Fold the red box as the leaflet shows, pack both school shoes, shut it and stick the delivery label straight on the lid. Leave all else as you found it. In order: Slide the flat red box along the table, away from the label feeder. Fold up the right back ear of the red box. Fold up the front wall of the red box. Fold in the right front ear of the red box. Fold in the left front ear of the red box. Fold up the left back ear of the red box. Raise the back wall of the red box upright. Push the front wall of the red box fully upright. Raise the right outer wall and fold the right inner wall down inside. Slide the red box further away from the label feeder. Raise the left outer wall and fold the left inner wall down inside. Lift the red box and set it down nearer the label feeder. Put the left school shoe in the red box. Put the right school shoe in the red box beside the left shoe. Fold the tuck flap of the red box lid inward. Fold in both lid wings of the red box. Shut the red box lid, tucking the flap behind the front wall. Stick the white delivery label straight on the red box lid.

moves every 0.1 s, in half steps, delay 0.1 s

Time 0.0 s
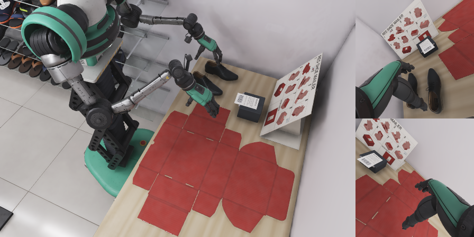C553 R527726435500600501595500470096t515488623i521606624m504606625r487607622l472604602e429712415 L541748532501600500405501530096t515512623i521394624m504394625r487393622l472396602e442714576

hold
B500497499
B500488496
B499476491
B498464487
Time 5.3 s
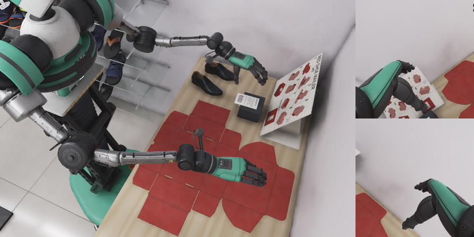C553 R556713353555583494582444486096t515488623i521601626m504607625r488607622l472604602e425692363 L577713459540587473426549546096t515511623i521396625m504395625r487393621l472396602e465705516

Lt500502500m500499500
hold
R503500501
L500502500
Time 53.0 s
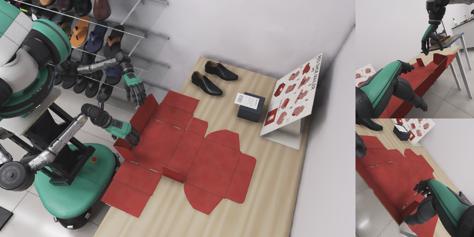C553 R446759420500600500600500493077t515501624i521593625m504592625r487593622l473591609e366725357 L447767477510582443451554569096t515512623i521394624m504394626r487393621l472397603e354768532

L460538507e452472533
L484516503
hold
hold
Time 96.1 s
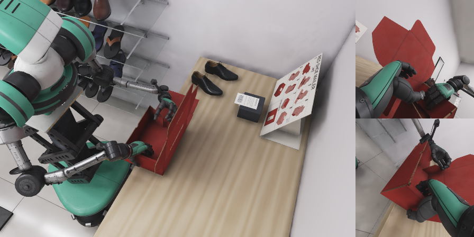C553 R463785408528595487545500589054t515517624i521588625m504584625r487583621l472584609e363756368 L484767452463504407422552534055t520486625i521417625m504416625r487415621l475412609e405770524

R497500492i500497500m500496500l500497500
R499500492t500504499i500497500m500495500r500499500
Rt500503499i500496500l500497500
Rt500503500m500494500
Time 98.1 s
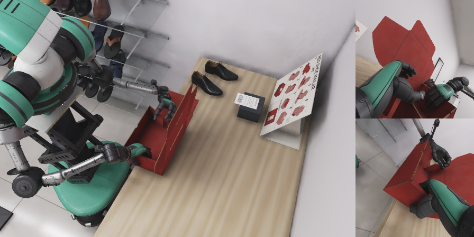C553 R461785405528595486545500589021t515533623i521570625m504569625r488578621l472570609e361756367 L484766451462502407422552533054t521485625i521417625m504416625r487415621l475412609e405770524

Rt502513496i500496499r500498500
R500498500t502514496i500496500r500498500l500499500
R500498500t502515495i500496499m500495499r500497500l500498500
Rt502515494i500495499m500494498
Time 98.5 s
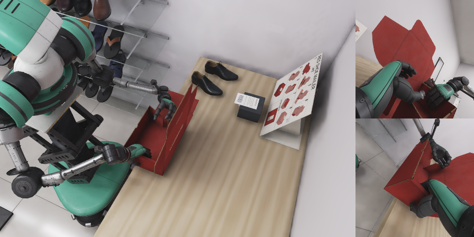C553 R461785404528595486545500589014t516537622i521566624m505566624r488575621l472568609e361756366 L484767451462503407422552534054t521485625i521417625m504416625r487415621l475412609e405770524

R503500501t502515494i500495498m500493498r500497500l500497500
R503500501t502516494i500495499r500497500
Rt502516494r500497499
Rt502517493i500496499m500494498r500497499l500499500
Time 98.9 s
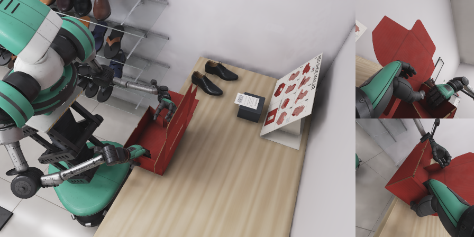C553 R461785403528595486545500589006t516541621i521561623m504562624r488572621l472565609e360756366 L484767451462503407422552534054t521485625i521417625m504416625r487415621l475412609e404770524

Rt502518492i499494498m500493498r500497500l500498500
R504498505t502519491i499493498r500498500
Rt502520491m500492497r500498500
Rt502519491r500498500 L503516501499498509500
R504500505t502515494i500497499m500494498l501499500 L503514501500498513500
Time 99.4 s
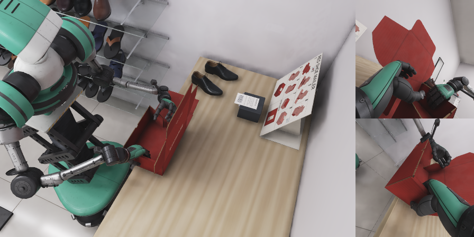C553 R461785403528595486545500589005t516541622i520561623m504561624r488567621l472563609e360756366 L484767451462503407421552534054t521485625i521417625m504416625r487415621l476412609e405770524

R504500507t501511496i500499500m500495498 L503510501501500515500
Rt501509497i501500500m500496499 L503510501501500515500
R504504505t501508498i500501501l500499500 L503510501500500513500
R504508505t501507498m500497499
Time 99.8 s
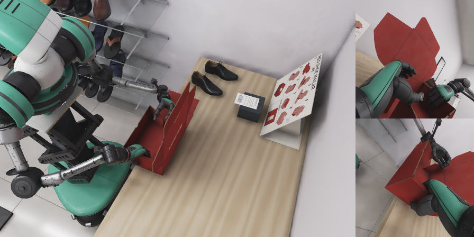C553 R461785404528595486545500589006t515540622i521561624m504561625r488566621l473563609e361756366 L484766451462502407418546534057t516488625i521417625m504416625r488415621l477412609e404770525

R503516503t501507498
R503526503t501506498
R503530503
R503526503t502508498i500499500m500497500l500498500
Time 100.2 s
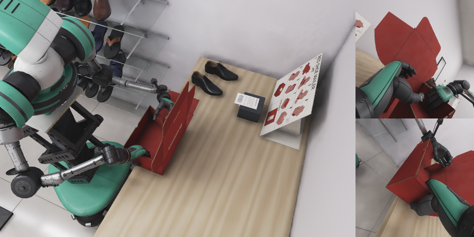C553 R461787404528595486545500589007t515539623i520562624m504561624r488566621l472562610e360756367 L484766452462502407418546534058t516489625i521417625m504416625r488415621l477412609e403770525

R501528502
R501532502t502509497m500498500
R500534500
R500536500t502509497
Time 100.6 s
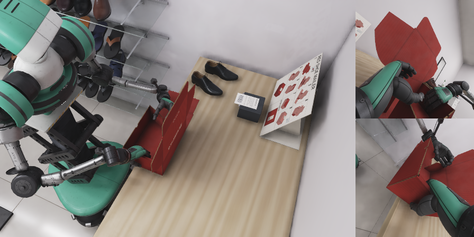C553 R461788405528595486545499589007t514538624i520561624m504559625r488566621l472561610e360757367 L484766452462502407418545534057t516489625i521417625m504416625r488415621l476412609e403770525

R500538500 L506510498
hold
hold
hold
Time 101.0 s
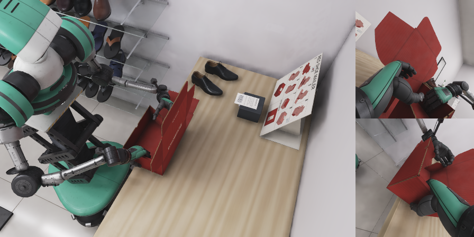C553 R461789405527595487545499589008t514538624i520561624m504559625r488566621l472561610e360757367 L484766452462502407418545534058t516489625i521417625m504416625r488415621l476412609e403770525

hold
hold
hold
R499528498t503512496i500499499m500498499 L511470509t499502500i500499500l496500500
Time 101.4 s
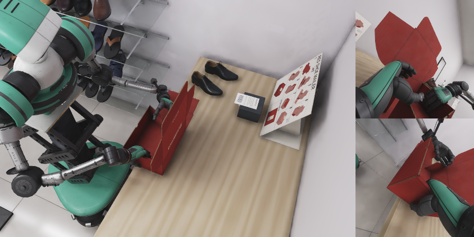C553 R461789405527595487546500589008t514538624i520561624m504559625r488566621l472561610e361757367 L484766452462502407418545534058t516489625i521417625m504416625r488415621l476412609e403770525

R499522498t504521492i500494498m500495498r500499500 L515436518t499504500i500496500m500497500r500497500l497500500
R499514498500500500500t504525489i500492497m501494498r500498500 L511440515t500508500i500493500m500494500r500494500l498497500
R500506500t504525489l500498499 L506476504501500502500t500508500i500493500m500493500r500493500l499494499
R500502500i500493498m501492497r500498500 L502498499i500495500m500495500
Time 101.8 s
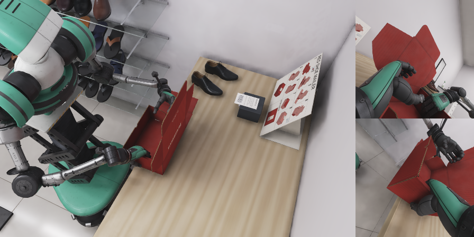C553 R461789404526596486546500589005t514539623i521559623m504560625r488565621l472561610e361757367 L485757454462501407417544534068t515494625i521411625m504412625r487411621l473410609e404769529

R499498496r500498500 Ll500497499
R489496474
R478498446r500498500
R468498424t504524489l501498500
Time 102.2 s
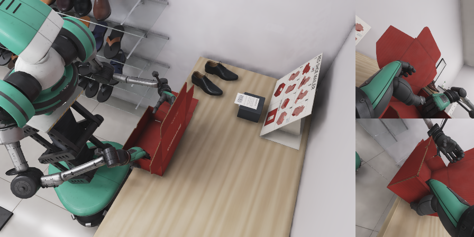C553 R460788401526595486546501589005t514540623i521559624m505560625r488563621l472561609e360756366 L486757454462501407417543534075t515498625i521408625m504408625r487408621l473406607e404769529

R463500413r500498500
R461500408 L500500500
R460500406 L498502501
R460498406 L492506501503498503500
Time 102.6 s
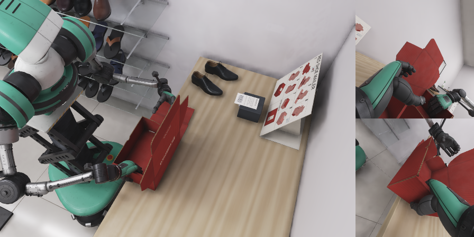C553 R452788384527595486546500589005t514540623i521559624m505560625r488561621l473560609e350752359 L486757454462501407417544534075t515498625i521408625m504408625r487408621l473406607e404769529

R460500406i499492497r500498499 L479512501506498506500
R464500411e463480483 L455528498517496513500
R467500418 L434542497526494521500
R470498430 L419552497532492525500e422480570
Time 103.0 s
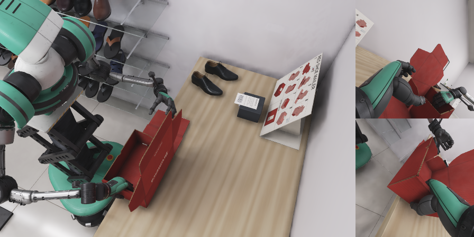C553 R445789365527595486546500589005t514540623i520559624m505560625r488561621l473560609e341746354 L480761454464506407413535536076t515498625i521408625m504408625r487408621l473406607e399769532

R474498441 L413554497532492527500e428470575
R484500465 L419552497530492526500
R494500487502502499500 L433544495526494521500
Rt503521490i500493497r500499500l500499500 L461524498515498512500
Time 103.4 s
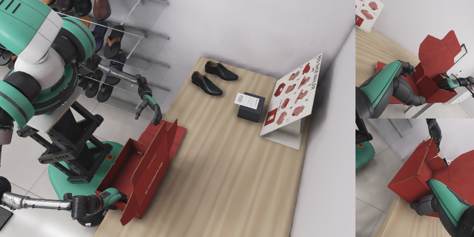C553 R440788355527595486546500589005t514540623i520559624m505560625r488561621l473560609e337743352 L463772453467520408407511535076t515498625i521408625m504408625r487408621l473406607e384764546

Rt503523490 L485510499506500504500
Rt503524489i500492497m500491496
hold
hold
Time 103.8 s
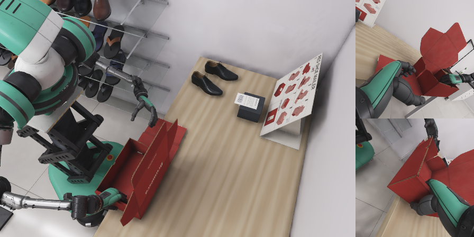C553 R440788355527595486546500589004t514540623i520559624m504560625r488561621l473560610e337743352 L460775453467523408407506535076t515498625i521408625m504408625r487408621l473406607e381762550

hold
hold
R498498501 L496498501
hold
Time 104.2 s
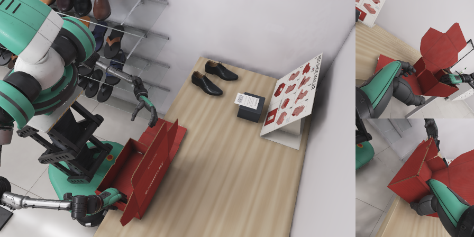C553 R440788355527595486546500589004t514540623i520559624m504560625r488561621l473560610e337743352 L460775453467523408407506535076t515498625i521408625m504408625r487408621l473406607e382762550

L496498501
R498498501 L498498501
hold
hold
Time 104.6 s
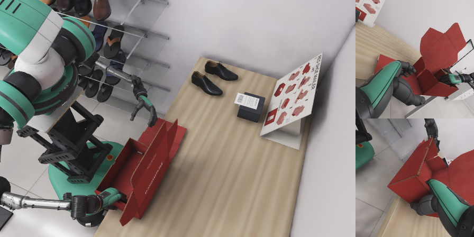C553 R440788355527595486546500589004t514540623i520559624m504560625r488561621l473560610e337743352 L459774453467523408407506535076t515498625i521408625m504408625r487408621l473406607e381762550

hold
Le490508482
Le477518461
Le468524443
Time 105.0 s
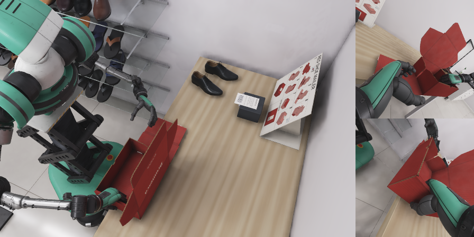C553 R440788355527595486546500589004t514540623i520559624m504560625r488561621l473560610e336743352 L459774453467523408407506535076t515498625i521408625m504408625r487408621l473406607e380762549

Le471524438
Le472522435
Le480516447
hold
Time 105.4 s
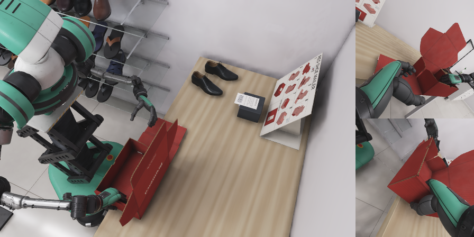C553 R440788355527595486546500589004t514540623i520559624m504560625r488561621l473560610e336743352 L459774453467523408407506535076t515498625i521408625m504408625r487408621l473406607e374767537

hold
hold
R501506502496500501500 L482514534503496497500e478480537
R501512504491500503500 L463528567506492494500e447466549
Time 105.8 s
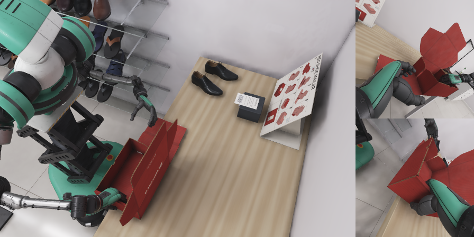C553 R440788355527595486546500589004t514540623i520559624m504560625r488561621l473560610e336743352 L459774453467523408407506535076t515498625i521408625m504408625r487408621l473406607e373768534

R502516506487502504500 L449540589508490493500e430454555
R502522506487502506500 L451546582506490494500e434456537
R502528506487502506500 L466564558498490501500e456472515
R502530506489500506500 L486582528488490508500e487494498
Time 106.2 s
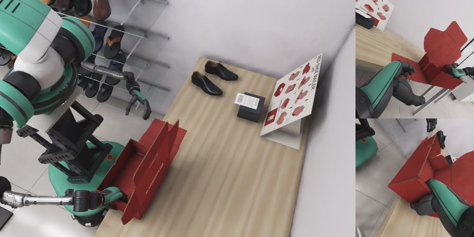C553 R440789356524594477547509588004t514540623i520558623m504559624r488560621l473559609e338743352 L450783470475529408405509529076t515498625i521408625m504408625r487408621l473406607e361760544

R502530506t504524489i500494498m500493498r500498500 L508600497475488519500e523518486
R501530504 L526602477468486523500e549534477
L553572461471486520500e561540467
L566528459480488511500e558534470
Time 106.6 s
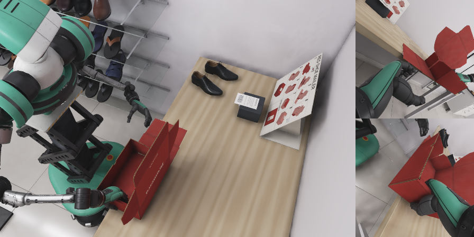C553 R440790356523594475547512588004t514539623i520558623m504559624r488559621l473559609e338743352 L452801469481509402402502519076t515498625i521408625m504408625r487408621l473406607e364762541

L552478472491492505500e529512492
L523448488498494501500e495492516
Rr500498499 L506430494501494491500
L507426489500492481500e480490509
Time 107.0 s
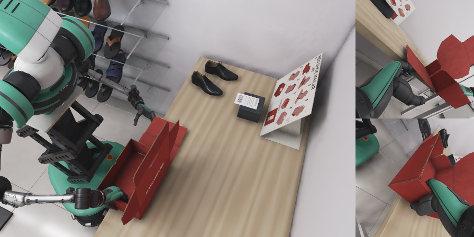C553 R441790356523594475547512588004t514539623i520558623m504558624r488559621l473559609e338743352 L460796464486502401401500514076t515498625i521408625m504408625r487408621l473406607e370765539

L511432482497492465500e489500493
L514444479496492451500e497510473
L517458475498492442500e509518463
L517468475501492441500e516520459
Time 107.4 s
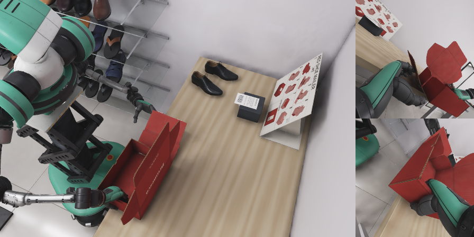C553 R441790356523594474547512587004t514539623i520558623m504558624r488559621l473559609e338743352 L462783461492504400404527508075t515498625i521408625m504408625r487408621l473406607e368765538

L516476473501494441500e523520454
L516476472503498440500i501499500
L516474467506500441500
L515474463506502441500e547516476
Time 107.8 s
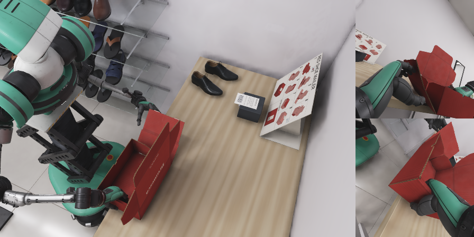C553 R441790356523594474547512587004t514539623i520558623m504558624r488559621l473559609e338743352 L465778456498507400423564506075t515498625i521408625m504408625r487408621l473406607e372769529

L514472460506506441500e558512491
L513470456506508443500e561510492
L511470450507508445500i500498500e558506491
L506472441508508449500e560504497
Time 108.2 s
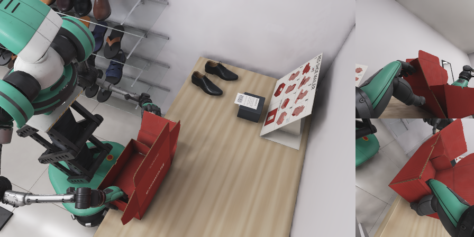C553 R441790356523594474547512587004t514539623i520558623m504558624r488559621l473559609e338743352 L467772448498512401455589511075t515498625i521408625m504408625r487408621l473406607e382771526

L500472430510508453500e559500501
L498472425511508456500e560498503
L497474427510508461500e553496495
L496480438508506468500e540498487
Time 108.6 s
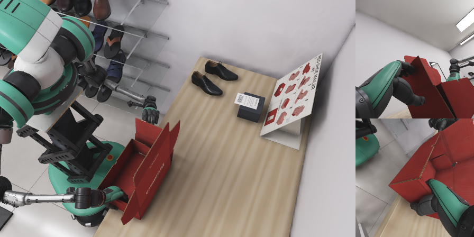C553 R441790356523594474547512587004t514539623i520558623m504558624r488559621l473559609e338743352 L466766434497519402488597519076t515498625i521407625m504408625r487408621l473406607e394772525

L498488461504504482500i500501500
L501496483502502493500
hold
hold
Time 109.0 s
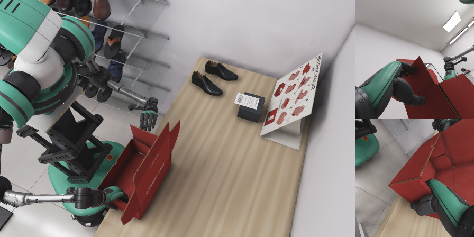C553 R441790356523594474547512587004t514539623i520558623m504558624r488559621l473559609e338743352 L465764428497522402500598522076t515498625i521408625m504408625r487408621l473406607e400771523

hold
hold
L506504498
L507504496
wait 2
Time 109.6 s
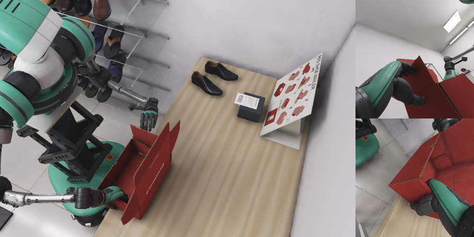C553 R441790356523594474547512587004t514539623i520558623m504558624r488559621l473559609e338743352 L466764428497522402500598522076t515498625i521408625m504408625r487408621l473406607e400771523

hold
L500502481517502488500
L496500463532504475500
L493498454544506467500
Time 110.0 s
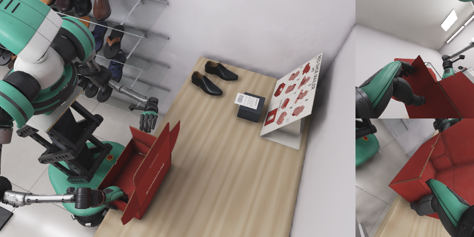C553 R441790356523594474547512587004t514539623i520558623m504558624r488559621l473559609e338743352 L465764426498528404505596528076t515499625i521407625m504408625r487408621l473406607e401771523

L492500452547506465500
L494504458551506468500
L494508464550504473500
L496510470551502477500
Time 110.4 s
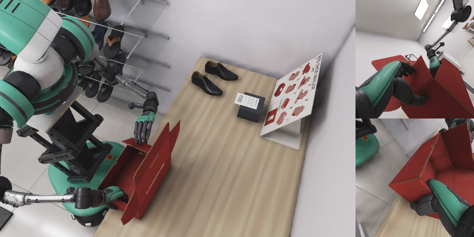C553 R441790356523594474547512587004t514539623i520558623m504558624r488559621l473559609e338743352 L464765418504558418527578556076t515499625i521408625m504408625r487408621l473406607e413767528

L497512472552502479500
L500516475554502478500
L503522476554502480500
L505526477554502480500
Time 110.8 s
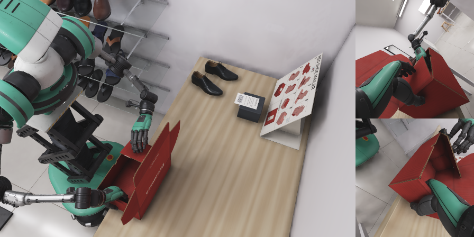C553 R441790356523594474547512587004t514539623i520558623m504558624r488559621l473559609e338743352 L463768414514581443539548579076t515499625i521407625m504408625r487408621l473406607e427759531

L507532477555502482500
L511538477556502484500
L516538478551500487500
L513526487533500491500
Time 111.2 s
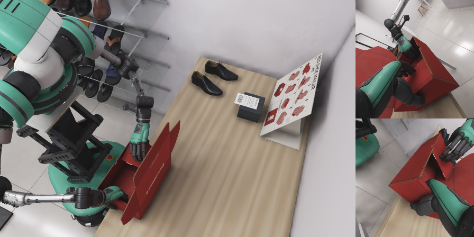C553 R441790356523594474547512587004t514539623i520558623m504558624r488559621l473559609e338743352 L465775411524594477544511589076t515499625i521407625m504408625r487408621l473406607e439753521

L506512494i500501500
L504506499
hold
hold
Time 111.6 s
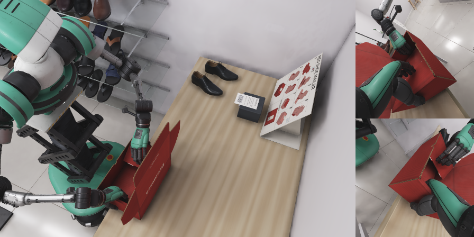C553 R441790356523594474547513587004t514539623i520558623m504558624r488559621l473559609e339743352 L466777410527595486544501590076t515499625i521407625m504408625r487408621l473406607e442750515

L508516499503494501500t500496500i500506500m500505500r500506500l500504502
L513528500503490501500
L513534502500490500500t500496500i500501500m500505500r500506500
L512530504500494500500t500496500m500505500r500506500l500506501
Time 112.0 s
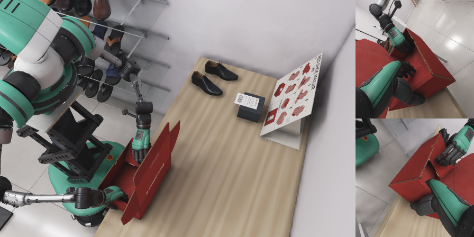C553 R441790356523594474547512587004t514539623i520558623m504558624r488559621l473559609e339743352 L467780411527595488540501592069t515495625i521410625m504412625r487413621l473410609e441751515

L511526507t500496500m500505500r500505500
L509522508t500496500m499500500r500505500l500505500
L509518508t500496500m500499500r500505500l500503500
L509514508t500495500i500505501m500502500r500500501l500501500
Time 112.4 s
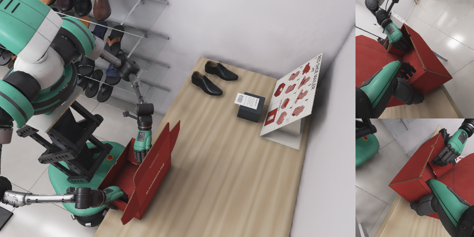C553 R441790356523594474547512587004t514539623i520558623m504558624r488559621l473559609e339743352 L468784412528595488538501592065t515491625i521409625m504414625r487419621l473416609e440752516

L509510508t500495500m501505500r500499500
L508508506t500496500i500506500m500506500r500501500
L508504506t500497500m500506500r500501500l500502500
L506502506t500496500i500505500m500504500l500503500
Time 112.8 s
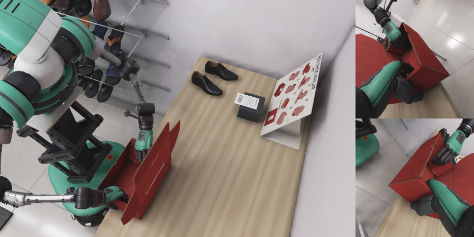C553 R441790356523594474547512587004t514539623i520558623m504558624r488559621l473559609e339743352 L469786414527595488538501592056t515486625i521414626m504416625r487420622l473417610e440752518

L506502506t500495500i500505500m500505500r500501500l500504500
L506502506
L508502506t500496499i500505499m500506499l500503500
Lt500496499i500505499m500506499r500501500l500503500
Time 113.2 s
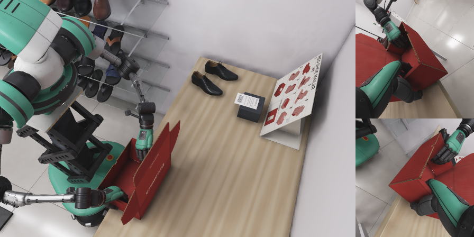C553 R441790356523594474547512587004t514539623i520558623m504558624r488559621l473559609e338743352 L469786415528595488538501592048t515481625i521417626m504419626r487421622l473421610e440752519

L504502501t500496499i500505500m500506499l500503500
Lm500506500r500501500l499503500
R504502499500500500500 Lt500498500i500504500r500501500
L504502499t500498500i500504500m500505500l500503500
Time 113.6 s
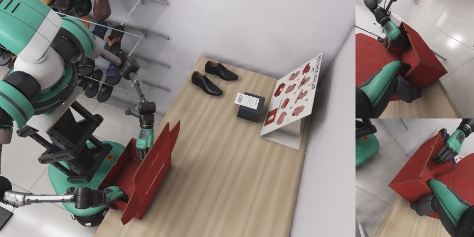C553 R441790356523594474547512587004t514539623i520558623m504559625r488559621l473559609e338743352 L470786416528595488538501592040t516477623i521421625m504423626r487421622l472425609e440752519

Lt500496500i500504500m500505499r500501500
Lt500495499i500504499m500505499r500501500l500503500
Lt500494499i500505499m500506499r500501500
Lt500494499i500506499m500506499r500502500l500502500
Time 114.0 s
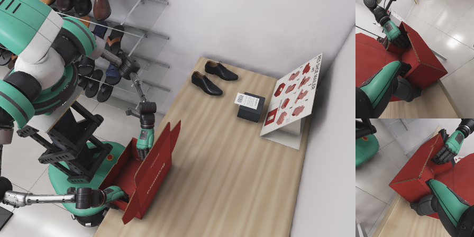C553 R441789356524594475547512588004t514540623i521559623m504559625r488559621l473559609e339743351 L470786416527595488538500592033t516473623i521425625m504426625r487422622l473428610e440752520

Lt500493499m500506499l500502500
R497514499499502503500t505530484i500488495m501490495r500497499 Lt501491498i499505500m500506499r500502500l500502500
R496530499497502503500t505531483i500487495 L501498502499500498500t501490498i499505500m500506499r500502500l500503500
R496534499497502505500t505532483i499487495m501489495l500498499 L501496504t501488497i500505499r500502500
